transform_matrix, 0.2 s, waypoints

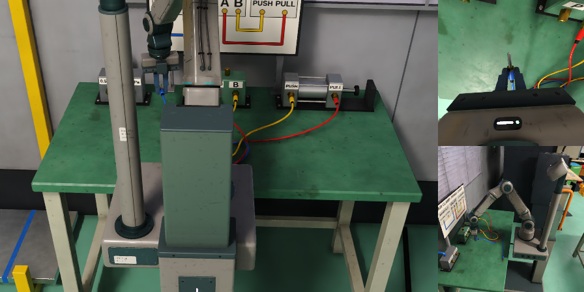R 510 145 144, -1 -1 -100, 24 -97 0, 13. Base. Camera -1000 -41 1008, 81 0 -58, 1 -100 2
matrix: 0.971 0.239 -0.007 0.510 0.239 -0.971 -0.006 0.145 -0.008 0.004 -1.000 0.144; gripper: 0.013
base: 0.000 0.000 0.000

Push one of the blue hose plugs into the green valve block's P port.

matrix: 0.995 0.102 -0.007 0.543 0.102 -0.995 -0.005 0.125 -0.008 0.005 -1.000 0.138; gripper: 0.000
